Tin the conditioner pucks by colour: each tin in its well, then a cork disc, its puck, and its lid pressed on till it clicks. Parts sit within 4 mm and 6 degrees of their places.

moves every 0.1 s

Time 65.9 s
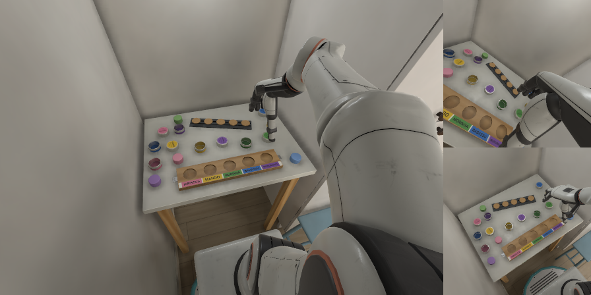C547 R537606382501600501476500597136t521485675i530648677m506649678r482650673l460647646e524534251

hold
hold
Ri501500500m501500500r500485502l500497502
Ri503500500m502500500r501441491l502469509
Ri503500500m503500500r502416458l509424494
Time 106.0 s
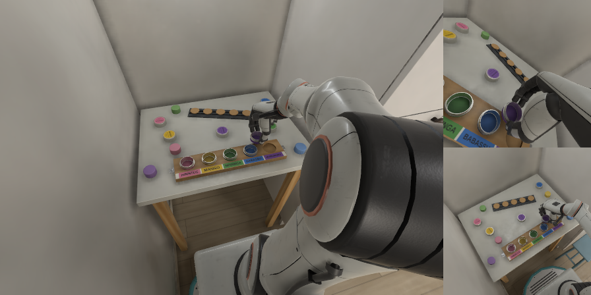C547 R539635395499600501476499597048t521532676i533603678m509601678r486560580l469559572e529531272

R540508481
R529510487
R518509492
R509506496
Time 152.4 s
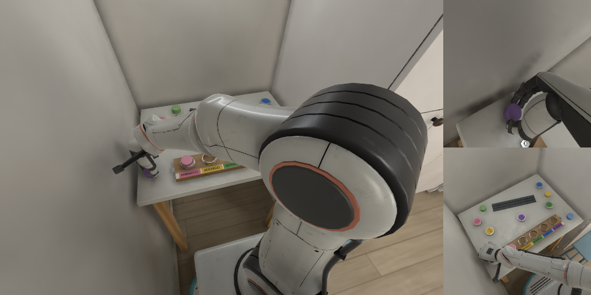C547 R431647361500600500431500572040t521536677i534597679m509597678r486557594l469555584e524531279

R501500500t501508498i499496499m500498499r500500496l501501496
hold
Rr500500496l501501496
Ri499495499r500500496l501501497
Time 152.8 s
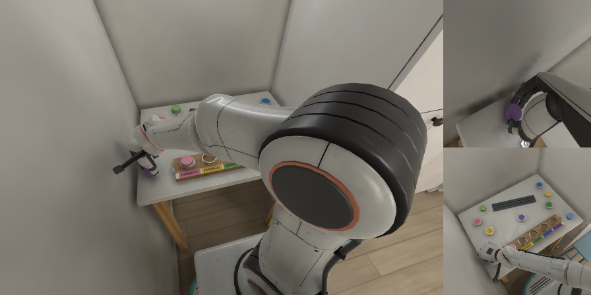C547 R431647361500600500431500572039t521536676i534597678m509597678r486557590l470557580e524531279

R504496500r500500496l501501497
R509488502r500501496l500501497
R518478504500502500500r500501496l500501497
R529468507500504500500
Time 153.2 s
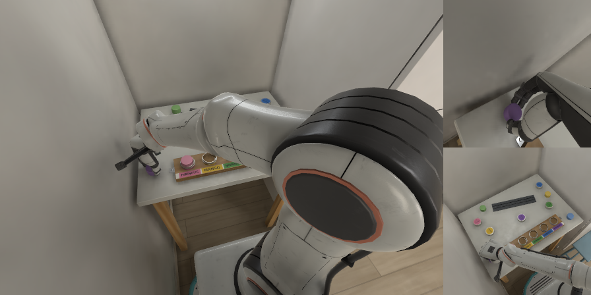C547 R435642362500600500432500573039t521536676i534597678m509597678r486558585l470558576e528531276

R539469509500504500500r500501496l500501497
R544478510499505500500
R546489511499505499500
R547496512500505499500t500506499i500495499r499502498l500501499
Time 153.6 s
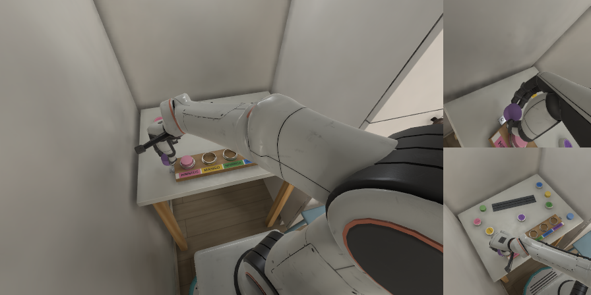C547 R453633366499600500437500578039t521536676i534597678m509597678r486559581l469559573e536531266

R547499511500505499500
R548500511500506499500
R547500511500506499500
R546500512500505499500
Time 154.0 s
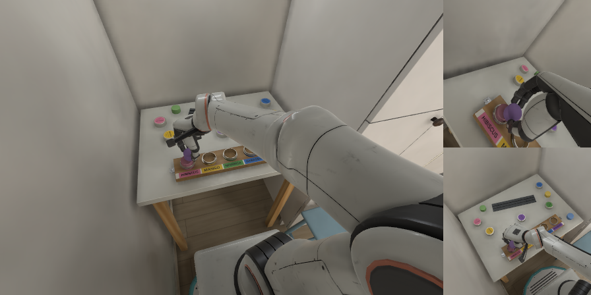C547 R473632371499600500444499583039t521536676i534597678m509597678r486560580l469560572e537532258

R547500512500505498500
R547499512500505498500
R547499511500505499500
R548500511500506499500
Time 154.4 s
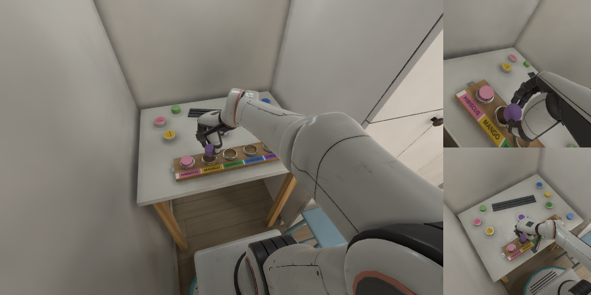C547 R493632375499600500450499587039t521536676i534597678m509597678r486560580l469560572e534533254

R547500511500506499500
R547500512500505498500
R547501512499505498500
R547501512499505499500
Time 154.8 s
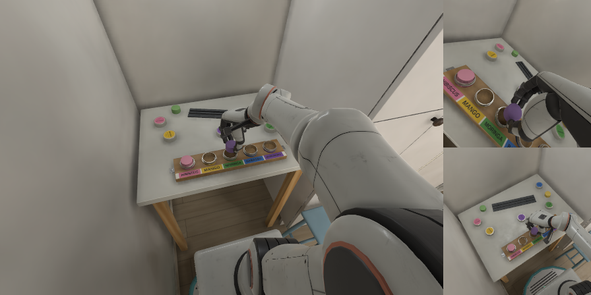C547 R514632380499600500457500590039t521536676i534597678m509597678r486560580l469560572e529533256

R546500511500506499500
R546500511500506499500
R546499512500505499500t502506499m500497499r500501499
R547500512500505499500
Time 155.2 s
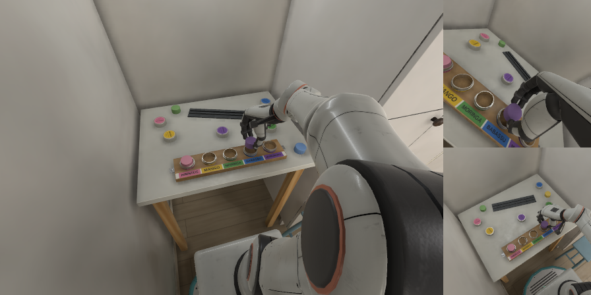C547 R533632385499600500464500593039t521536676i534597678m509597678r486560580l469560572e527531262

R544501511500505498500
R537504508500505499500
R528506506500504499500
R519506505
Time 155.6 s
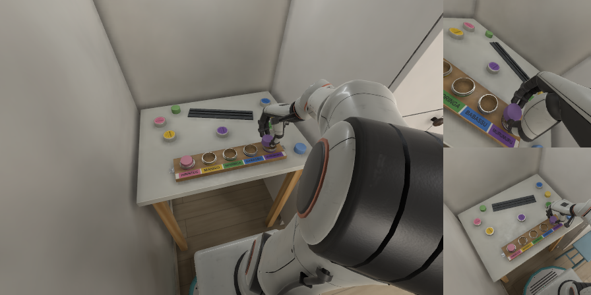C547 R549634388499600500470500595039t522536676i534597678m509596677r486561579l469560572e528531270

R510504503
Rt500504499i499497499m500499499r500500501l501499501
Rr500500502
R500499499m500499500r500499502l501499502
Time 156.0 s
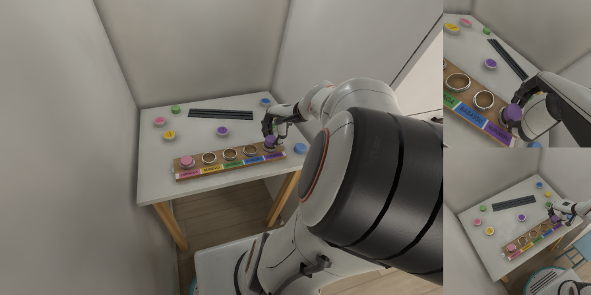C547 R553635389500600500471500596040t522536676i534597678m509596677r486560580l469559573e529531272

R500499499500501499500t501506499
Ri500496499
Rt501507499m499498499r499501499l500500499
R500500500r499501498
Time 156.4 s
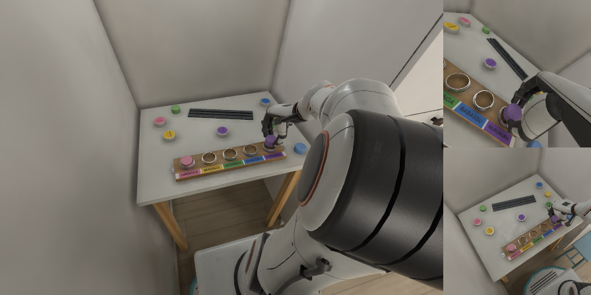C547 R553635389500600500472500596040t522536676i534597678m509597678r486560582l469559574e529531271

hold
Ri499495499l500500499
R499500500
hold
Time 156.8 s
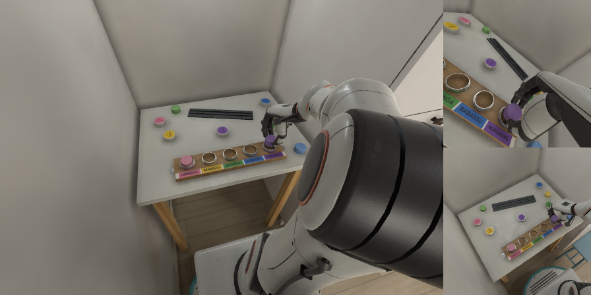C547 R552635389500600500472500596039t522536676i534597678m508596677r485560580l468559573e529531272

hold
hold
R501502499
R501505499
R501509499
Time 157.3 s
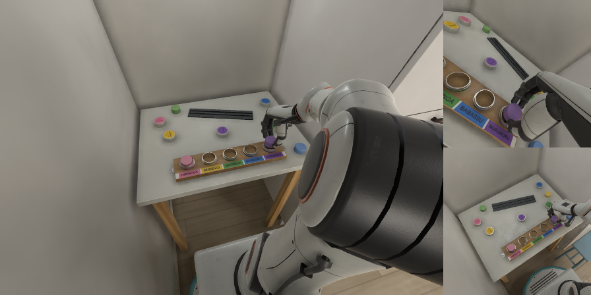C547 R553637389500600500472500596039t522536676i534597678m508596677r485560580l468559573e529531272

R501511499t500505499i499496499r500501499
R500510499t500502500i500499500m500499500r500500499
R500508500t500499500i500501500m500501500r500499500
R500504500t500499500m500502500r500500501
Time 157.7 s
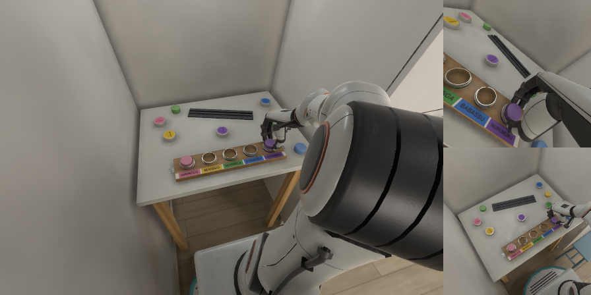C547 R553641389501600500472500596041t521535677i534598678m508596677r486560580l468559572e530531274

Rt500498500i500502500m500503500
Rt500498500i500503500m500504501
Rt500497500i500503500m500505501
Rm500503501r500498503l500499502
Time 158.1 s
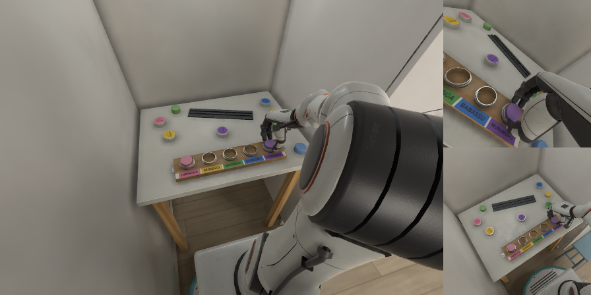C547 R553641389501600500472500596047t521532677i534601678m508601677r486560581l468559573e530531274

Rt500498500i500501500r500496505l501497508
Rr500498510l501499506
Rl501499503
R500495499t500497500i500503500m501502500r500500506l501500502
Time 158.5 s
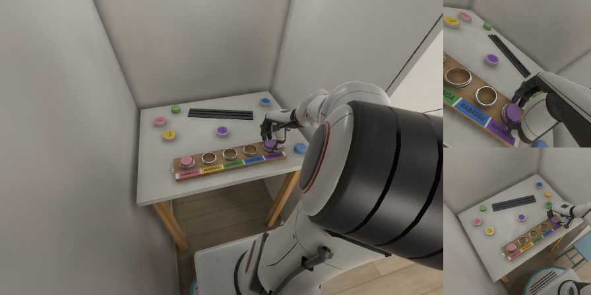C547 R553641389500600500472501596049t521531677i534602678m508602678r486558590l469557579e530531274

R500488500r500500503l501500502
R505485500t500498500r500500503l500500502
R513487500m500501500l500500502
R525492500500501501500l500500502
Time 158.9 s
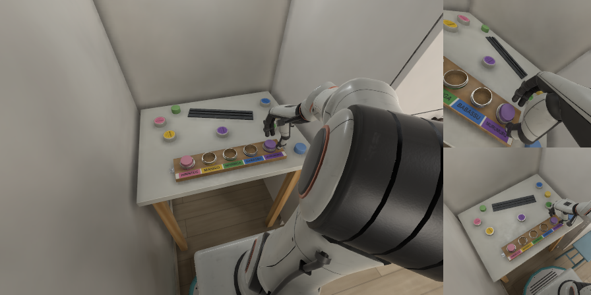C547 R557635389500600500472500596054t521529677i534604678m509604678r486557594l469556582e530531273

R537497500l501500502
R545500501500501500500
R549500501500502500500l501499501
R544504500500502500500l500499501
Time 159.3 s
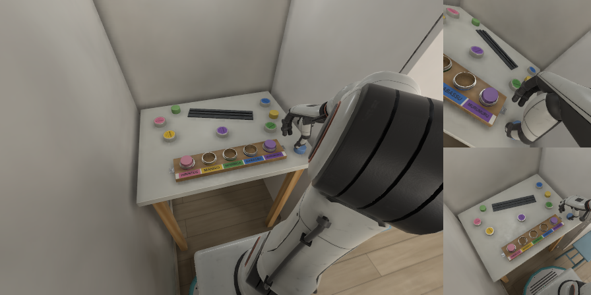C547 R576635389499600500474500597054t521529677i534604678m509604678r486557594l470556584e534531280

R536510500500502499500
R525513500
R515512500l501500501
R506508500
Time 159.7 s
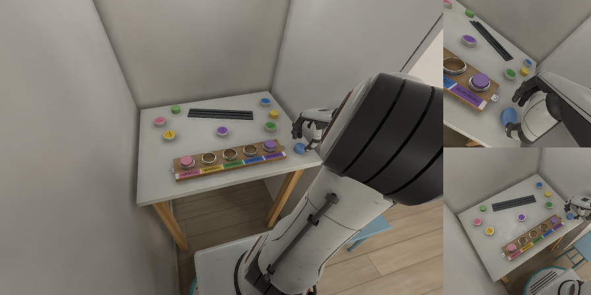C547 R586640389499600500475500597054t521529677i534604678m509604678r486557594l469555584e540532286

hold
R499500499
hold
hold
hold
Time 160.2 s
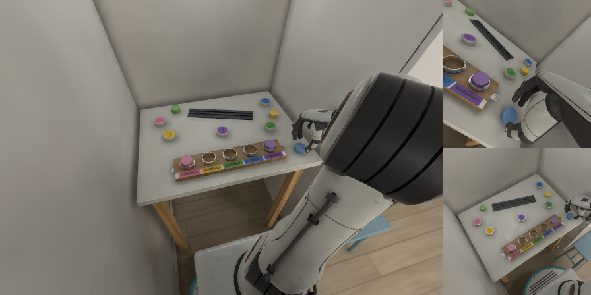C547 R586641389500600500476500597054t521529677i534604678m509604678r486557594l470555585e540532286

R501502499
R502505498t500503500i500497500m500497500
R501510498t500508500i500492500m500492500
R500513499t500501500i500499500m500499500
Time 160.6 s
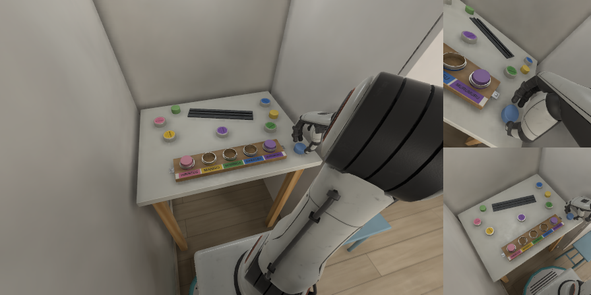C547 R587645389500600500476500597044t521534677i534599678m509599678r486557594l470555585e541533287

R499511500t500505499i499498499m500498499r500500498l500500498
R499506500t500503500i500496500m500496500r500499500l501500500
R500502499i500496500m500495500l500500501
Rt500503501i500497501m500496501r500500501l500500501
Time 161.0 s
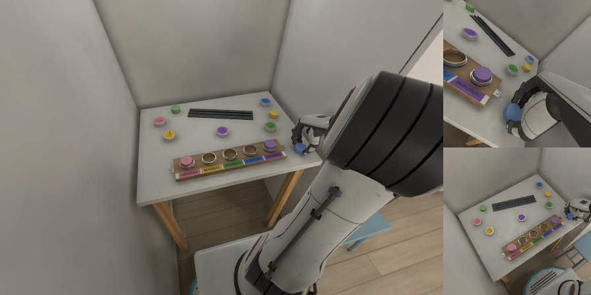C547 R587647389500600500476500597041t521535677i534598678m509597678r486557594l470555585e542533288

Rt500501500i499500500m500501500
Rt501505499i499498499m500499499r500501497l500501497
R499499500t501507498m500498498r500500496l501501496
R496491500t501508498i500495499m500495499r500500496
R491481499r500500496l501501496
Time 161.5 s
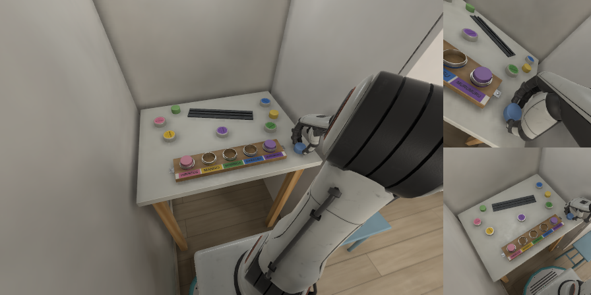C547 R586646389500600500476500597039t522537676i534598678m509597677r486557590l470556581e541533287

R479470497500498500500t500506499r500500496
R466466496500497500500t500507499r500500496l501501497
R455474495500496500500m500497499r500501496l500501497
R450487495500495501500
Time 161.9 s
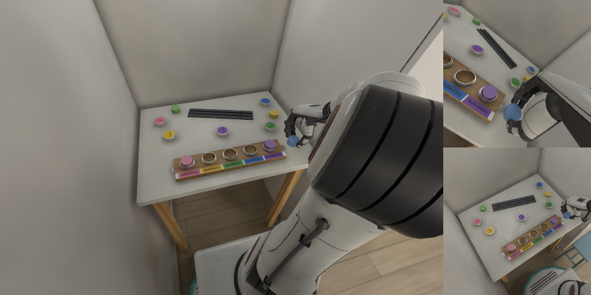C547 R573634387501600501472500596039t521536677i534597678m509596678r486557586l470558577e533531278

R449496495500495501500r500501496l500501497
R449499495499495501500
R448499494499495501500r499501497l500501497
R450499494500495501500
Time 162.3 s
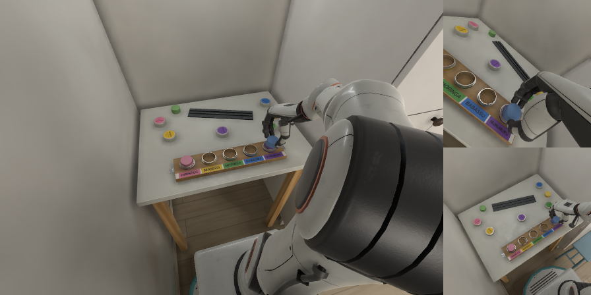C547 R550633386501600500465500594039t521536677i534597678m509596678r486558582l469559574e528531268

R454502495500496501500r499502498
R460504496500497501500
R472506497500497501500
R483505498r500502499
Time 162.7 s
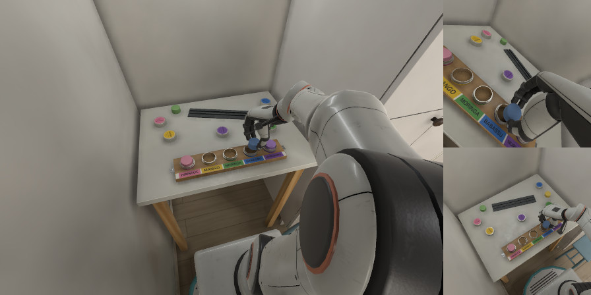C547 R534634384501600500460501592039t521536677i534597678m509596678r485560580l469559573e527531263

R492503499
hold
hold
hold
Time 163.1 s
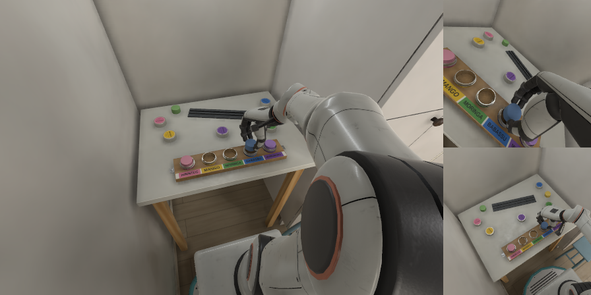C547 R531635384500600500460500592039t521536677i534597678m509596678r486561580l469559572e527531263

R501503500
R502506500
R502509499
R501511499t501506499i499497500m500498499
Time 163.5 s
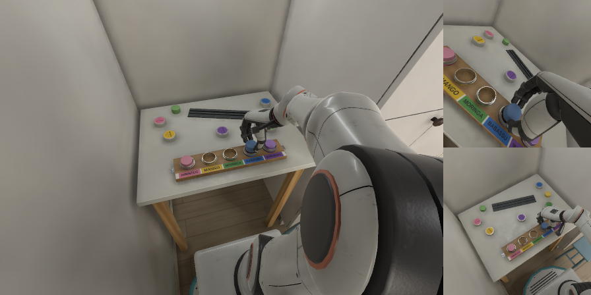C547 R532637384500600500460500591039t521536677i534597678m509596678r486561580l469559572e528531264

R500511500t500502500i500499500m500499500
R500508500t500499500i500501500m500501500
R500504499t500499500m500501500
Rt500498500i500502500m500503501
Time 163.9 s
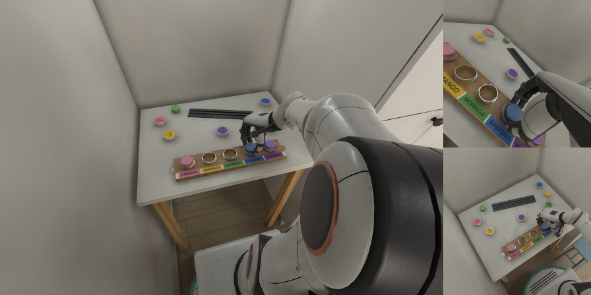C547 R532641384500600500460500591041t521535677i534598678m509596677r486561580l469559572e528531266

Rt500498500i500503500m500503501
Rt500496500i500504500m500506501
R500502500i500502500m500507501
Rr500499502l500499502
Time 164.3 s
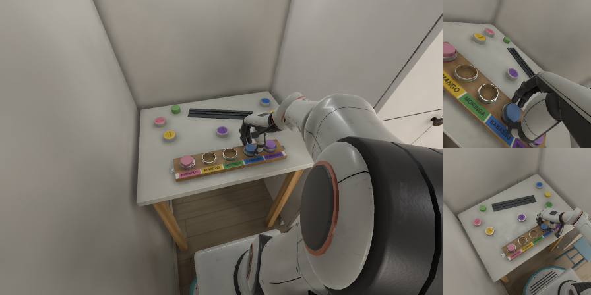C547 R532641384500600500460500591049t521531677i534602678m509602678r486561580l469559572e528531266

R500498500i500501500r500496505l501497504
R501491500t500498500i500502500m500501500r500497509l501496506
R502485502r500500506l501498507
R505486509r500500504
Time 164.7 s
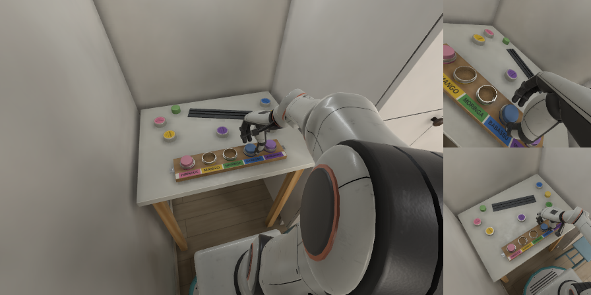C547 R532638384500600500460500591053t521529677i534603678m509604678r486558588l469556579e528531265

R510492518500501500500r500500503l501500502
R517497530500503500500r500500503l501500503
R523498539500503500500r500500503
R525499543500503500500r500500503l500500503
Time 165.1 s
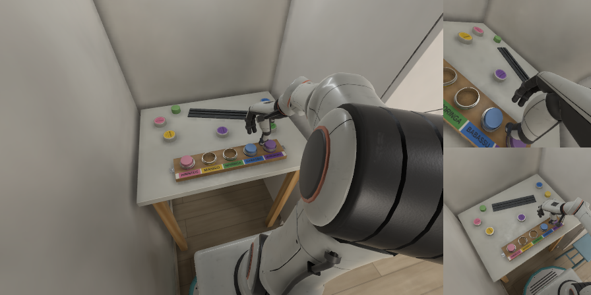C547 R539636396500600499462501593054t521529677i534604678m509604678r486558591l470556583e531531277

R526500545501504500500r500499502
R526500545501504500500r500499502
R526499546501504500500
R526498546502504499500
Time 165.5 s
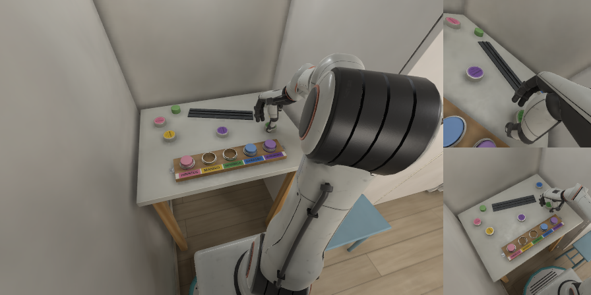C547 R550636416499600498467501595054t521529677i534604678m509604678r486557594l469556585e537534296

R526499545502504499500
R526499545502504499500
R526500544502503500500
R524505541502503500500
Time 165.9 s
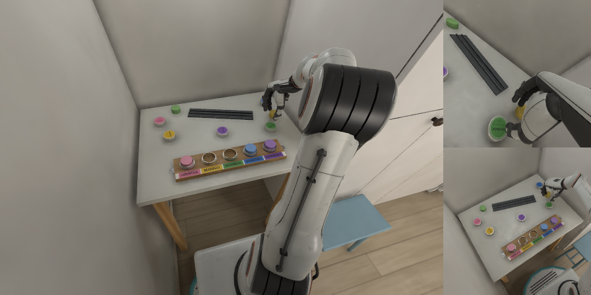C547 R562636436499600499472501596054t521529677i534604678m509604678r486557594l469556585e544541313

R520511535502503499500
R514512526502503499500
R509509516
hold
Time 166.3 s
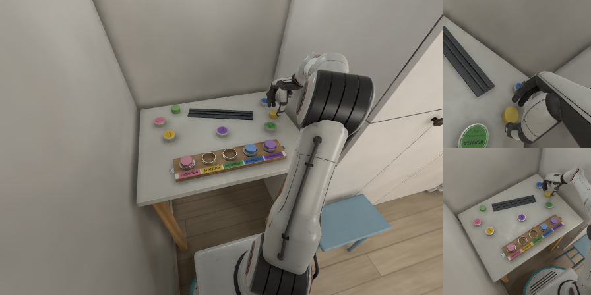C547 R569641447499600499476501597054t521529677i534604678m509604678r486557594l469556585e548549323

R500500501
hold
hold
hold
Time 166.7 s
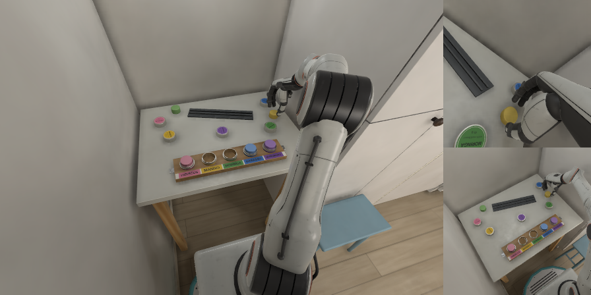C547 R569641448500600500476500597054t521529677i534604678m509604678r486557594l469556585e548549324

hold
R500498498
R500497498
hold
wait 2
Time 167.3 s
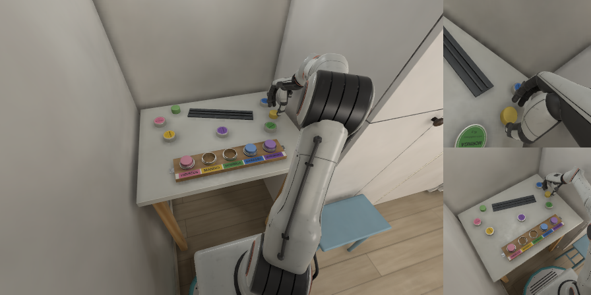C547 R569641448500600500476500597054t521529677i534604678m509604678r486557594l469556585e548549323

R500507498t500506500i500494500m500494500
R501515498
R501515498i500494500m500494500
R500509498t500505500i500495500m500494500
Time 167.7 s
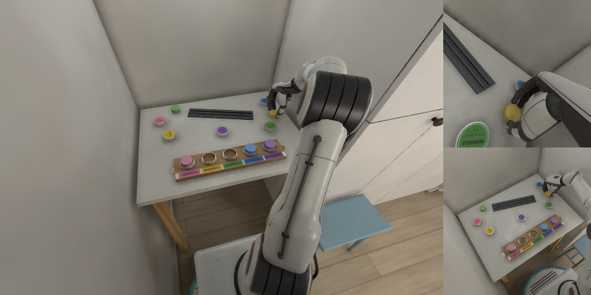C547 R569646447500600500476500597043t521534677i534598678m509598678r486557594l469556585e549550324

Rt500504500
Rt500501499i499499499m500499499
Rt501505498i499497499m500498498r500500498l501500498
Rt501508498m500497498r500500496l501501496
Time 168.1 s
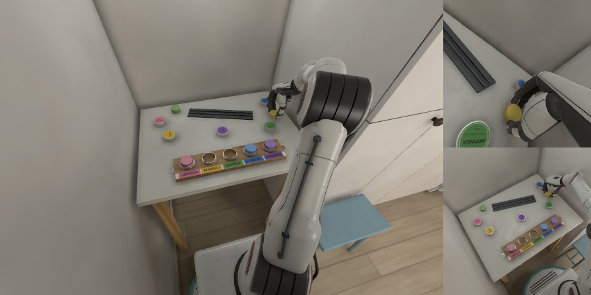C547 R570647447500600500476500597040t521535676i534596678m509596678r486557594l470556584e549550324

Rr500500496
Rr500500496l501501496
R498494498i500496499r500500496l501501497
R495484495t500506499r500500496l501501497
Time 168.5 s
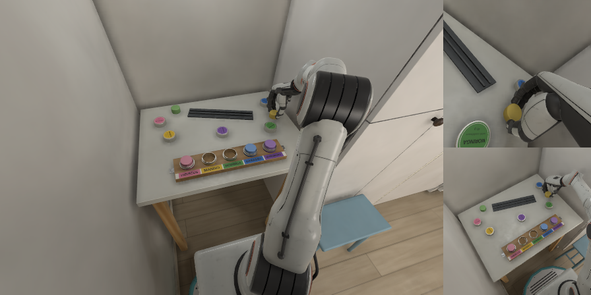C547 R569646447500600500476500597039t521536676i534596678m509596678r486557588l470557579e548549324

R487474487r500501496l500501497
R476470477
R467476469t501507499r500501496l500501497
R462488464
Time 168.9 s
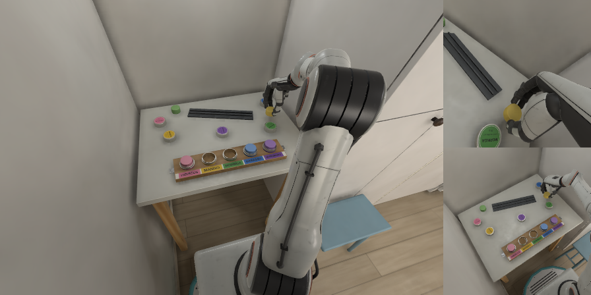C547 R560636439500600501476499597039t521535676i534596678m509596678r486558584l470558576e543541313

R459497462499500500500r499501497l500501497
R459500461
R459499461r499502498l500501498
R459499460
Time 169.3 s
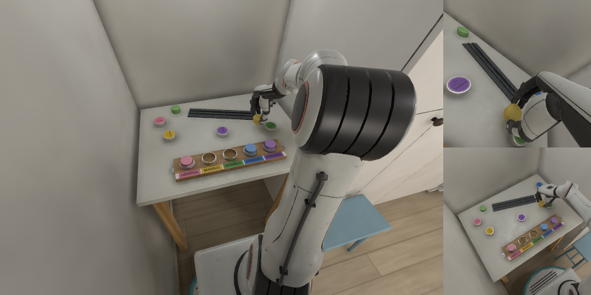C547 R542635423500600501476499597039t521536676i534596678m509596678r486559581l469559573e535534296

R460499461
R460500461r500502499
R460499462
R459499462
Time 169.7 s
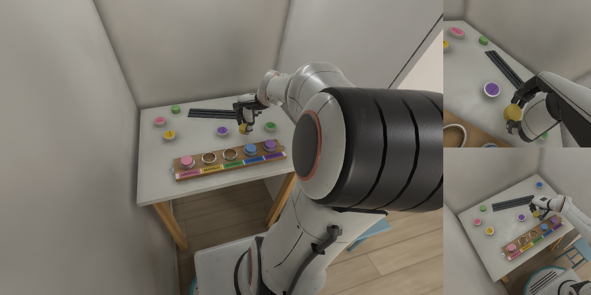C547 R524635406500600501476499597039t521536676i534596678m509596678r486561579l469560572e530531280

R459499462
R460500462
R461500462
R460499462
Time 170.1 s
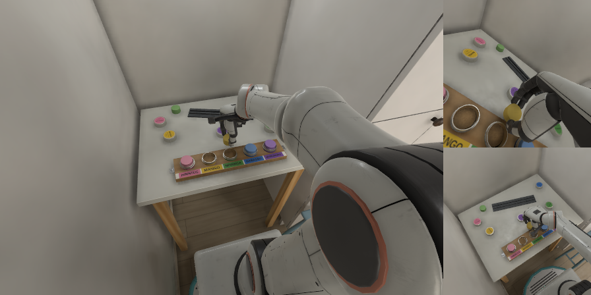C547 R506635390500600501476499597039t521536676i534596678m509596678r486561579l469560572e531531263

R462499464498500500500
R465499467
R471500473
R481500483
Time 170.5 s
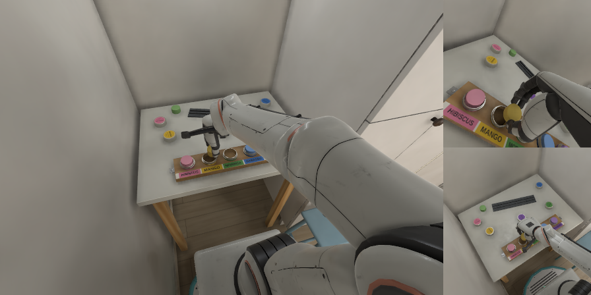C547 R491635376501600501476499597039t521536676i534596678m509596678r486561579l469560572e537533254

R490500491
R496499497
hold
hold
